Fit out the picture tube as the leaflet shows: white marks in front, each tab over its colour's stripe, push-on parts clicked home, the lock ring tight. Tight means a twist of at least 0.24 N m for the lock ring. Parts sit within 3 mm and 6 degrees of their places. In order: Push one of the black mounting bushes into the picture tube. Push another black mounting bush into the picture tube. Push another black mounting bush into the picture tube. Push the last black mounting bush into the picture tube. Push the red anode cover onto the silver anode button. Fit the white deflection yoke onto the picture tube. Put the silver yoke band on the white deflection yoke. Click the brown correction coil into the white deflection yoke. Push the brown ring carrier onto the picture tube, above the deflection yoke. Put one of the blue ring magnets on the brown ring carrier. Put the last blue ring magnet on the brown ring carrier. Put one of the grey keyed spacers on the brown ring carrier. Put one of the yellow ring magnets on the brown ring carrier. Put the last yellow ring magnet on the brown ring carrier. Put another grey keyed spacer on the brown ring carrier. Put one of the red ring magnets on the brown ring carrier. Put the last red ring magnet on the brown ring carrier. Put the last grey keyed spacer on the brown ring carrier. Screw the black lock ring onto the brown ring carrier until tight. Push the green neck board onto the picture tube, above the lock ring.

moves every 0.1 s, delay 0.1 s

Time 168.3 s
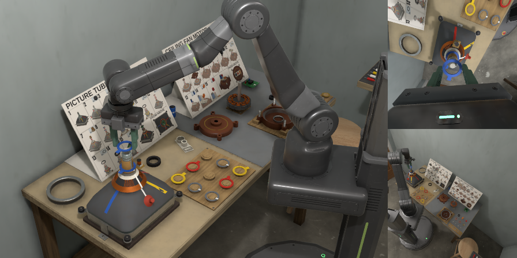C536 R450735555500600500597500475048e533635562

hold
hold
hold
R502499502
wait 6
R501513500
R501526500
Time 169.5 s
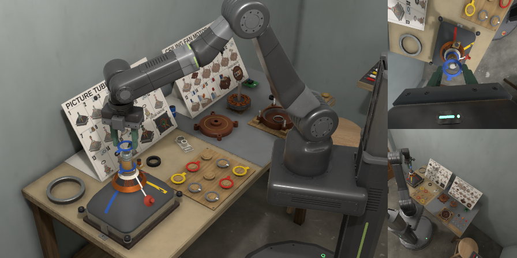C536 R450735555500600500597500475048e532635562

R501528500
R501521501
R502518501
R501516501
R501515500
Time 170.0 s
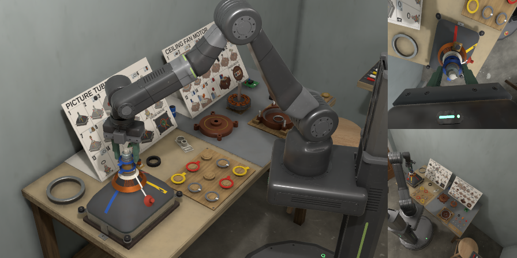C536 R450748555500600500597500475048e527639561

R501514501
R501508501
hold
hold
R501499500500500500510
R501499500500500500508
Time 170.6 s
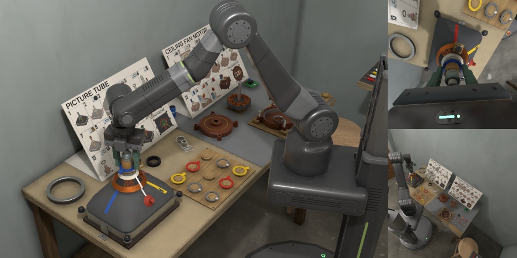C536 R450753555500600500597500475048e526641560

hold
hold
hold
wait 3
R501487501
R501474501
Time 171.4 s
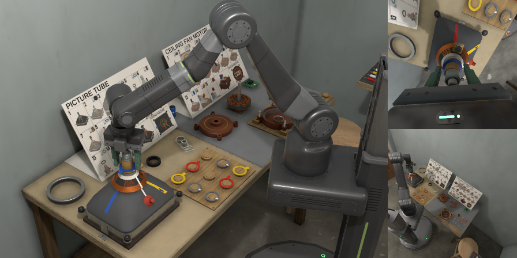C536 R450753555500600500597500475056e526640561

R502468501
R504468501
R512463505500499500500
R525462510500498500500
R540482515500498500500
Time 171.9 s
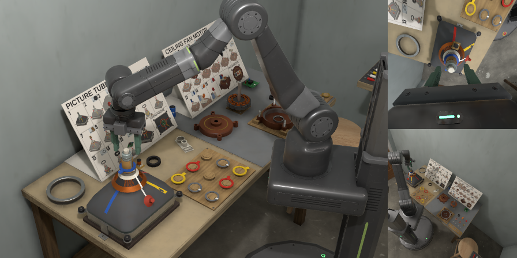C536 R454735556500600500597500477056e538632564

R550508518500498500500
R551525519500498500500
R549531519500498500500
R546535519500498500500
R543538520500498500500
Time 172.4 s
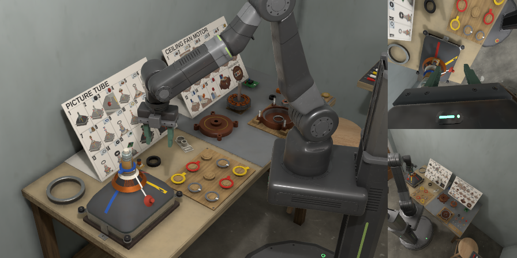C536 R477741565499600500598501480056e550625568

R538541521500498500500
R533544522500498499500
R527549522500498499500
R520552521500498500500
R514555516
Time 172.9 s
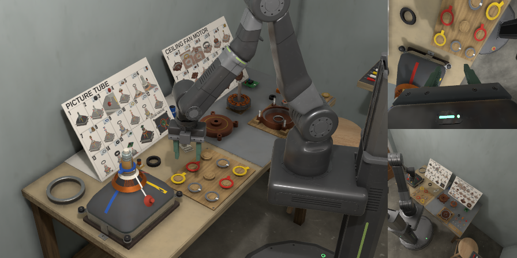C536 R497768578500600500599500484056e539630570

R510555512501498500500
R507543507
R504528503
R502513501
hold
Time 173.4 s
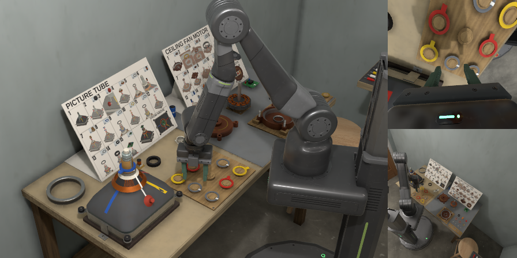C536 R501791582500600500599500486056e521643568

hold
hold
hold
R500499499
hold
R500500500
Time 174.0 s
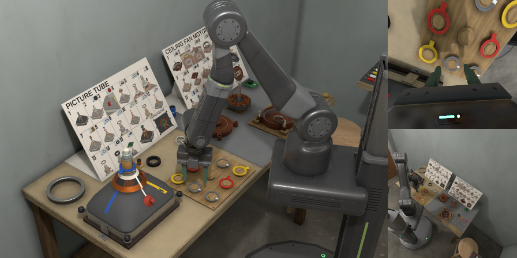C536 R501791582500600501599500486056e521643568

hold
hold
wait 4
R501508500
R501516499499500500500
R501515499
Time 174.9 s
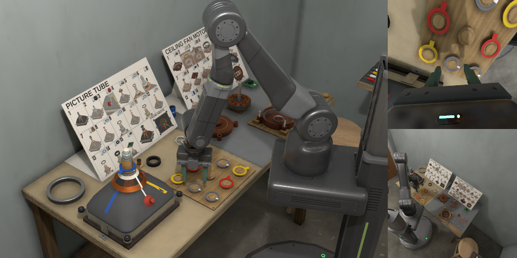C536 R501793582500600501599500486056e519645568

R501509500
R501506500
R501504500
R501502500
hold
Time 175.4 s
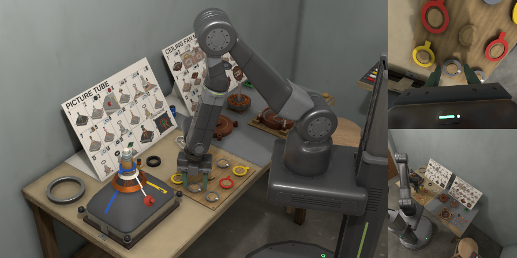C536 R501799582500600500599500486056e514650567

hold
R500499500500500501481
hold
hold
hold
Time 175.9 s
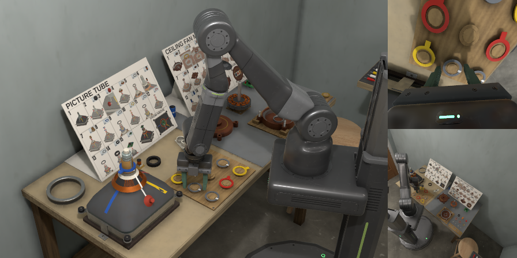C536 R501799582499600500599501486056e514650567

hold
hold
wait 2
R501496501
R500489500
R492472495500499500500
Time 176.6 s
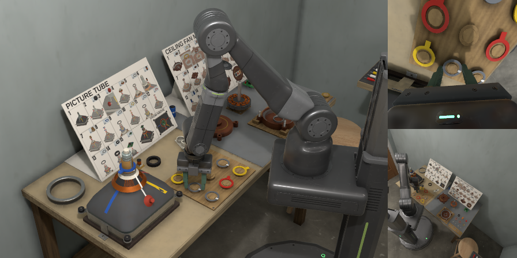C536 R501798582499600500599500486047e516648568

R483456490
R475447487500499500500
R471445485
R469444484500499499500
R469443483500498500500
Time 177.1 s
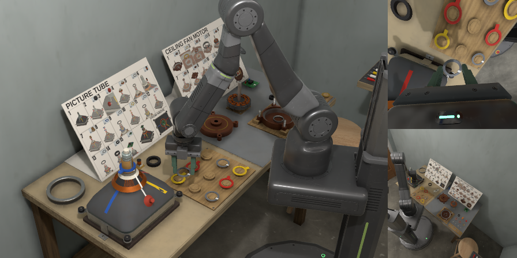C536 R488772575500600500599500488047e536632568

R469443483
R469444483500499500500
R467447483
R463451481500499500500
R456461477499498500500
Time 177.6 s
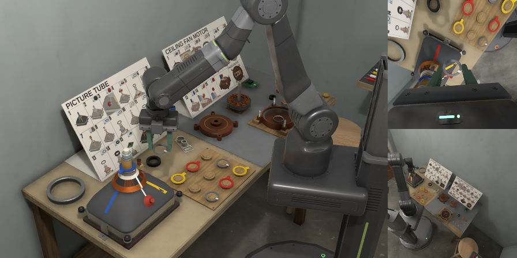C536 R470741566500600500600500490047e545628567

R452475475
R461493480500499500500
R475506487
R489506494
R498502499
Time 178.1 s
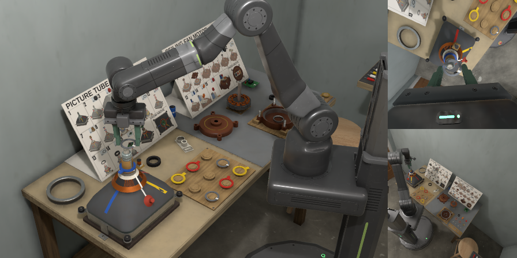C536 R451734555500600500600500492047e534634563

hold
R501500501
hold
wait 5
R502499501
hold
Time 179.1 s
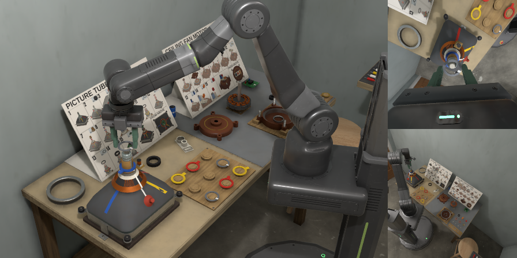C536 R451735555500600500600500492047e533635563

hold
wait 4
R501512500
R500525500
R500527500
R501521500
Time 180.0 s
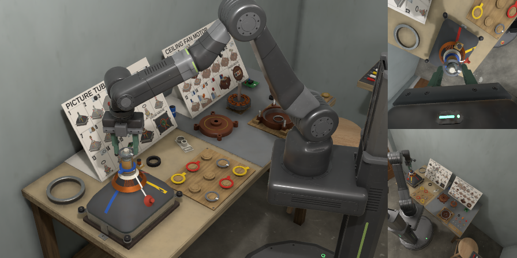C536 R450742555500600500600500492047e531636562

R502517501
R501514501
R501514501
R501514500
R501508500
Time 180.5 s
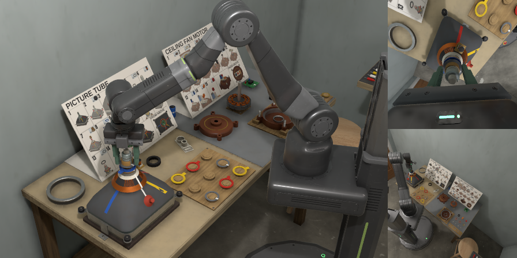C536 R450751555500600500600500492047e527640561

R501502501
hold
hold
R501499500500500501510
R501499500500500501508
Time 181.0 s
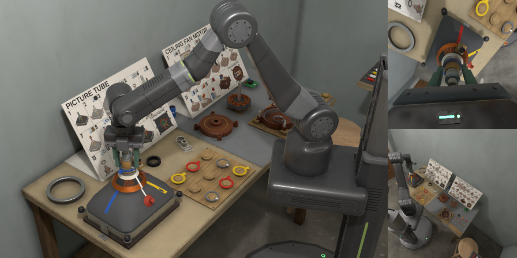C536 R450753555500600500600500492047e526640560

R502499501500500500500
R501499501
hold
hold
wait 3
R501487501
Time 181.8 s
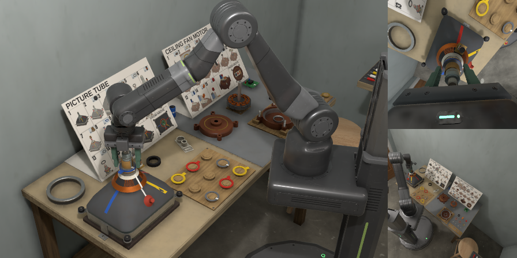C536 R450753555500600500600500492055e526640560

R502475501
R502470501
R502475504
R504493520500499500500
R509513538500498500500
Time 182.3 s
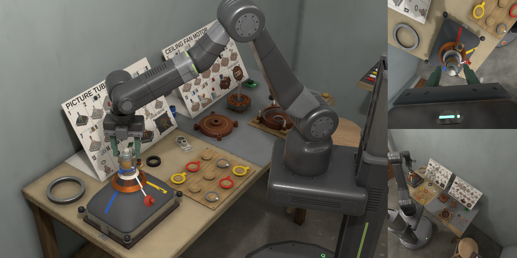C536 R451741556499600500600501493055e531636563

R517525545500497500500
R525528543500497500500
R534527538500498500500
R541525533500498500503
R544525530500497500500
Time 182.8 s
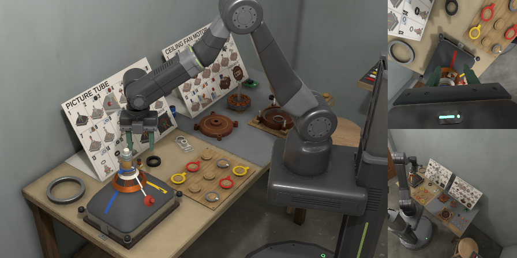C536 R461754577500600499600500497055e531635571

R544526527500497500500
R540534523501498500500
R533542518501498500504
R523549513500497499500
R515551508500497499500
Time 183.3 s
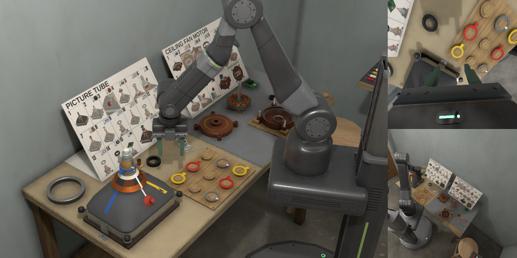C536 R484775591499600500600501502059e527638577

R508541504
R504527502500499500500
R502513501
R501503500
hold
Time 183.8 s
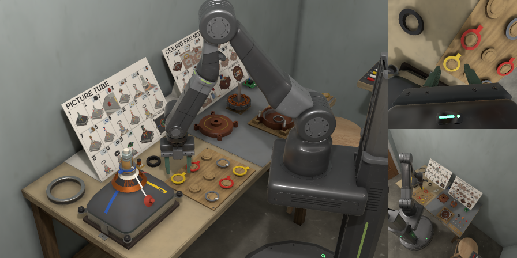C536 R487791593500600499600500505059e516646578

hold
hold
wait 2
R500500499
hold
hold
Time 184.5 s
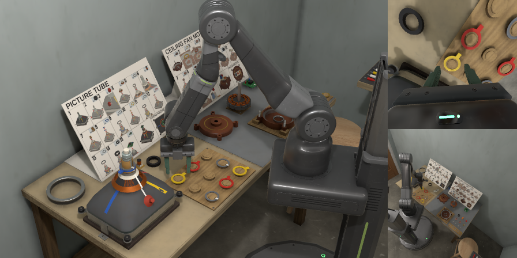C536 R486791593500600500600500505059e516646578

hold
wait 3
R501508500501500501500
R501516500501501501500
R501515500
R501509500
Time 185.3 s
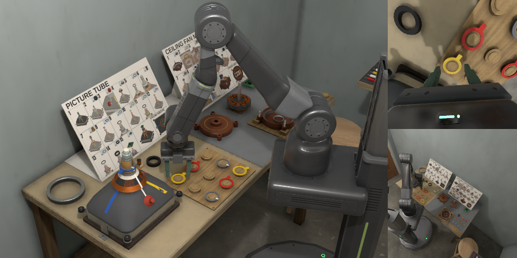C536 R487796593500600500600500504059e514649577

R501506500
R501505500
hold
hold
R501499500500500500481
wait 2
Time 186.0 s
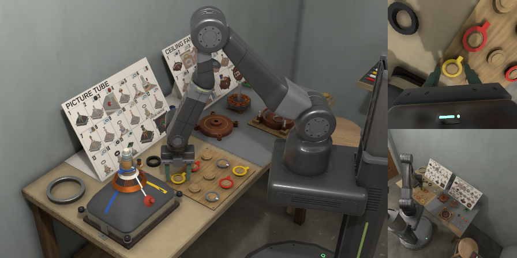C536 R487799593500600500600500504059e511652577

hold
hold
hold
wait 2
R501496500
R500489499500501500500
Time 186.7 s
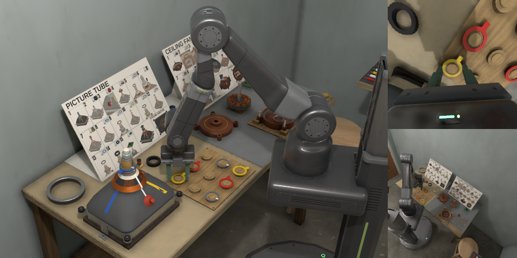C536 R487798593500600500600500504049e511651577

R494473494500506500500
R488457487500512500500
R483447481500515500500
R480444478500516500500
R479444478500517500500
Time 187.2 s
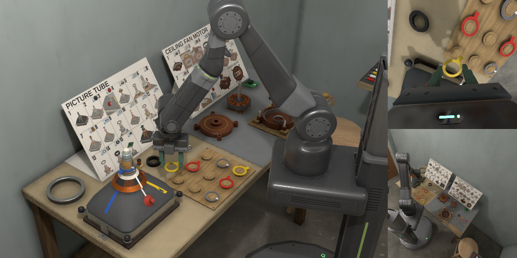C536 R480778586500600501599500486049e523641574

R479444478500517500500
R478444477500517500500
R478444476500517500500
R476446475500517500500
R474449473500517500500
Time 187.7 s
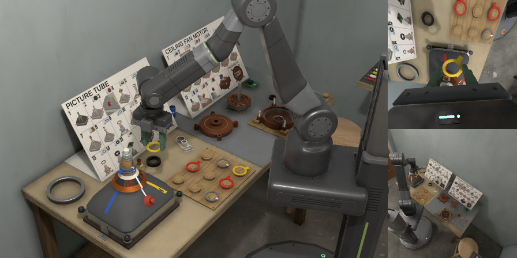C536 R466744572500600501587500451049e540630569

R469460467500517500500
R465474463500516501500
R471493470500512500500
R481505480499508500500
R491506491499504501500
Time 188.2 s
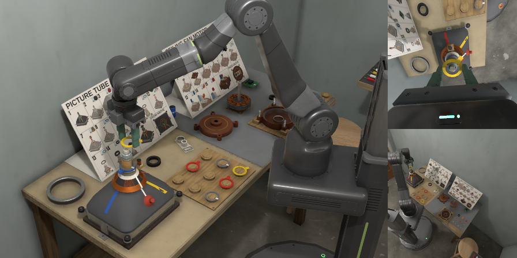C536 R451734556501600501572500431049e534635563

hold
hold
hold
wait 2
R502500501
hold
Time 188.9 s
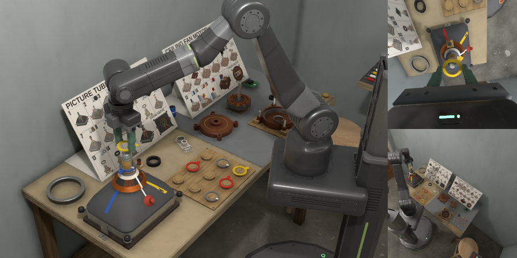C536 R450734555500600500572500430049e533635562

hold
R501499501
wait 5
R501512501
R501525501
R501527500500500499500
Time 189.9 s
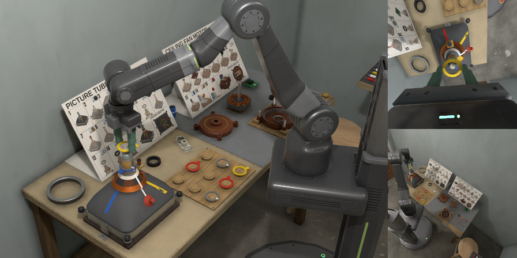C536 R450738555500600500572500430049e531636562

R501521500
R502516500
R501513501
R501513501
R501513501
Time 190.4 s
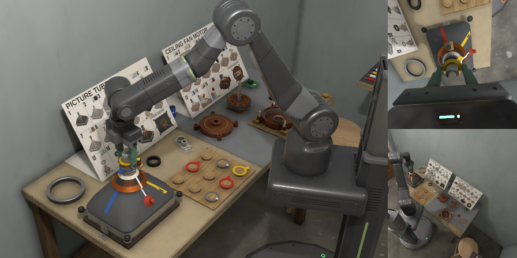C536 R450748555501600501572500430049e528639561

R501507500
hold
hold
hold
R501500501
R501500501500500500510
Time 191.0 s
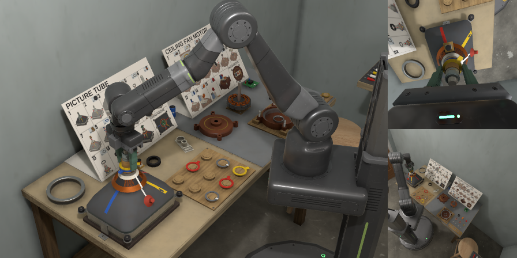C536 R450752555501600501572500430049e526640560

R501499501500500500508
hold
hold
hold
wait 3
R501488500
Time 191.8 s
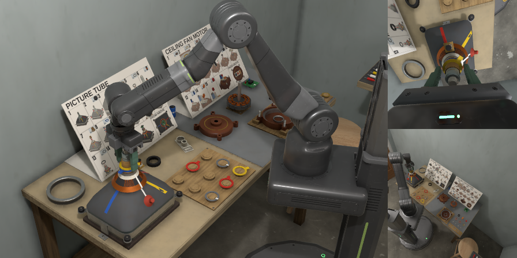C536 R450752555501600501572500430057e526641560

R501477500
R501472501
R504475504500497500500
R521491517500485500500
R539509531500471500500
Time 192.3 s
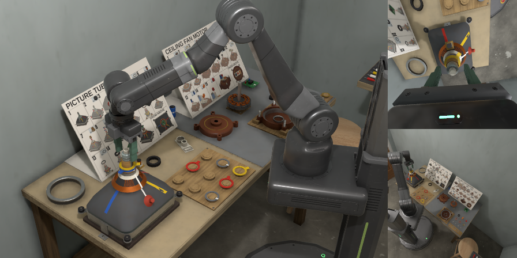C536 R451742555501600501573500431057e530637562

R546520537499465500500
R547524536499464500500
R548526534500464500500
R551525533500464500500
R553523530500464500500
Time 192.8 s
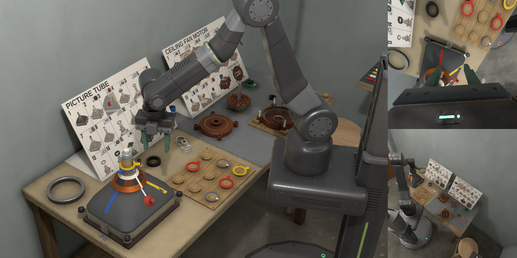C536 R474752574500600500599500487057e541629570

R555521528500464500500
R556520526500464500500
R557519525500464500500
R557519524500464499500
R557519523500464499500
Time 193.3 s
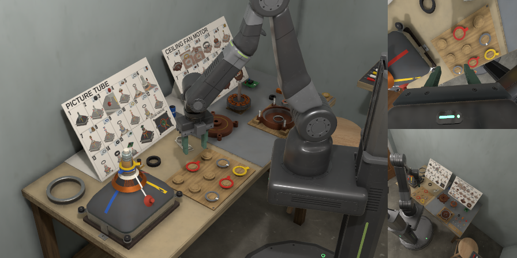C536 R504764589499600500585501553057e548625576

R556522522500464500500
R555527521500464500500
R549535519501464499500
R540541516501465499503
R525537510500473500500
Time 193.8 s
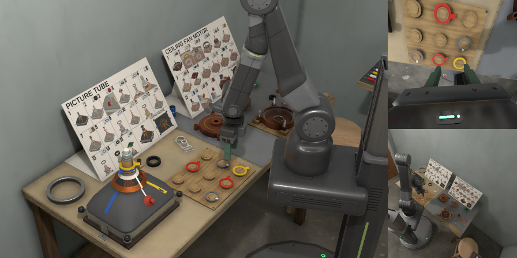C536 R536781602500600500526500596057e532634587

R511527504500482500500
R503513500500490500500
hold
hold
R500500500
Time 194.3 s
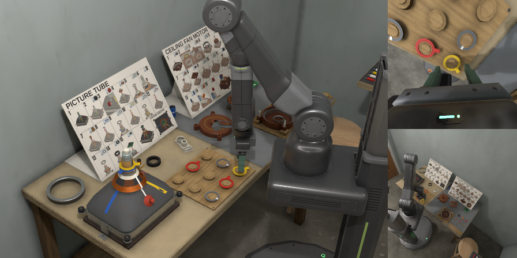C536 R540791604500600500503500600060e520643590

hold
hold
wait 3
R501499499
hold
hold
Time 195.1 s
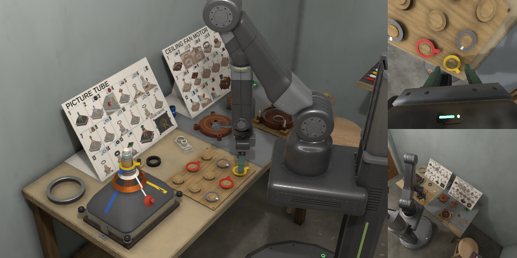C536 R540791603500600500503500600060e520643590

R500500500
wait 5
R500509499500501500500
R500517499500502500500
R500516500
R501510500500501500500
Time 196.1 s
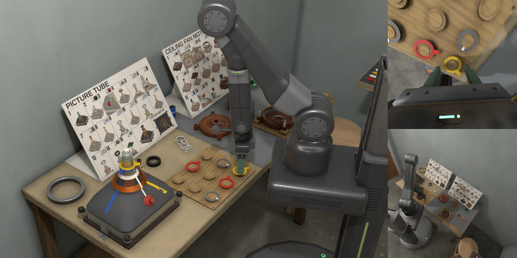C536 R540795603500600500505500600060e515648590

R501506500
R500504500
hold
hold
R501500500500500500480
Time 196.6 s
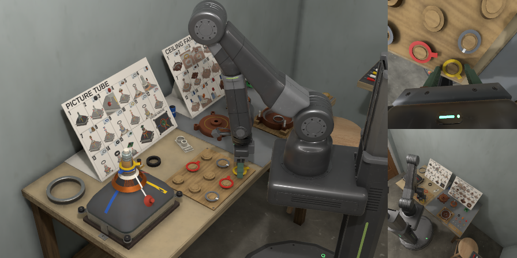C536 R540799603500600500506500600060e510653591

hold
hold
hold
hold
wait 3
R501496500
